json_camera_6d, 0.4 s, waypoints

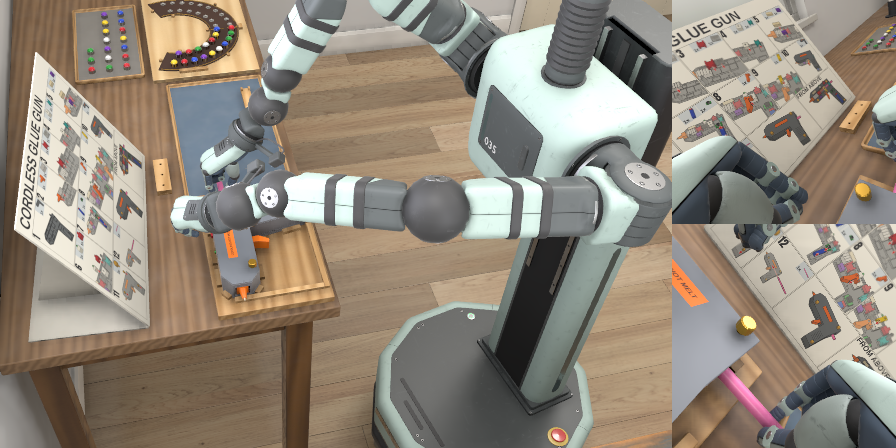R -213 -59 1496, -2 69 72, -97 16 -19, 0, tips 12 30 105, 14 49 105, 6 38 53, -9 37 47. L -229 -5 1352, 2 30 96, 98 20 -8, 0, tips 10 -36 101, 19 -40 105, 3 -42 105, -11 -42 102. Base. Camera 1096, 4 -68 -73
{"right": {"position": [-0.213, -0.059, 1.496], "rotation": [0.248, 0.700, -0.669, -0.969, 0.164, -0.188], "gripper": 0.000, "thumb": [0.012, 0.030, 0.105], "index": [0.014, 0.049, 0.105], "middle": [0.006, 0.038, 0.053], "ring": [-0.009, 0.037, 0.047]}, "left": {"position": [-0.229, -0.005, 1.352], "rotation": [0.213, -0.935, 0.285, 0.977, 0.197, -0.083], "gripper": 0.000, "thumb": [0.010, -0.036, 0.101], "index": [0.019, -0.040, 0.105], "middle": [0.003, -0.042, 0.105], "ring": [-0.011, -0.042, 0.102]}, "base": [0.000, 0.000, 0.000]}

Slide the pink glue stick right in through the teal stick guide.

{"right": {"position": [-0.208, -0.044, 1.482], "rotation": [0.248, 0.700, -0.670, -0.969, 0.164, -0.187], "gripper": 0.000, "thumb": [0.014, 0.042, 0.101], "index": [0.015, 0.037, 0.101], "middle": [0.006, 0.038, 0.053], "ring": [-0.009, 0.037, 0.047]}, "left": {"position": [-0.229, -0.005, 1.352], "rotation": [0.213, -0.935, 0.285, 0.977, 0.197, -0.083], "gripper": 0.000, "thumb": [0.009, -0.036, 0.101], "index": [0.019, -0.039, 0.105], "middle": [0.004, -0.041, 0.105], "ring": [-0.011, -0.042, 0.102]}, "base": [0.000, 0.000, 0.000]}
